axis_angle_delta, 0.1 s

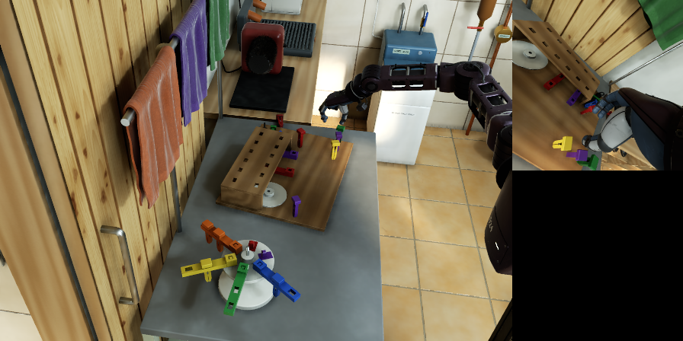R 451 -574 180, -3 -14 -99, 97 -23 0, 39, tips 13 14 104, 20 65 105, 5 65 106, -9 34 56, -18 33 50. Base. Camera 522 777 1093, 9 -76 -65, -99 -14 2

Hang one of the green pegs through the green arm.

position: -1.8 -6.0 -0.4; rotation: -0.95 0.10 -0.28 1.5; gripper: 3.9; thumb: 0.0 0.0 0.0; index: 0.0 0.0 0.0; middle: 0.0 0.0 0.0; little: 0.0 0.0 0.0
base: 0.0 0.0 0.0
